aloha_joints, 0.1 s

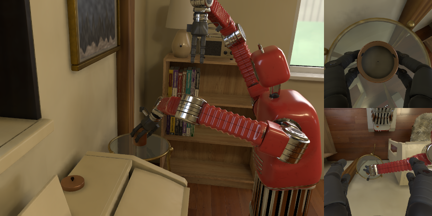R joints 165 15 -103 68 145 -115 -31, 417 -70 1224, 0 0 -100, 0 100 0, 126, tips 18 -74 147, 18 74 147, -18 74 147, -18 -74 147. L joints 119 -4 -114 72 -98 47 -34, 681 -164 793, 51 -29 -81, -50 -87 -1, 61, tips 19 38 146, 18 -39 147, -18 -38 147, -18 38 147. Torso joints 230. Camera 400 1224 1432, 12 -94 -33, -99 -14 3
[2.076, -0.074, -1.990, 1.261, -1.705, 0.827, -0.601, 0.48, 0.019, 0.038, 0.146, 0.018, -0.039, 0.147, -0.018, -0.038, 0.147, -0.018, 0.038, 0.147, 2.880, 0.259, -1.796, 1.179, 2.534, -2.014, -0.545, 1.00, 0.018, -0.074, 0.147, 0.018, 0.074, 0.147, -0.018, 0.074, 0.147, -0.018, -0.074, 0.147, 0.230]

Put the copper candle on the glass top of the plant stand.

[2.062, -0.075, -1.999, 1.263, -1.724, 0.813, -0.585, 0.36, 0.019, 0.032, 0.145, 0.018, -0.029, 0.145, -0.018, -0.027, 0.145, -0.018, 0.027, 0.145, 2.880, 0.260, -1.796, 1.179, 2.534, -2.014, -0.545, 1.00, 0.018, -0.074, 0.147, 0.018, 0.074, 0.147, -0.018, 0.074, 0.147, -0.018, -0.074, 0.147, 0.230]
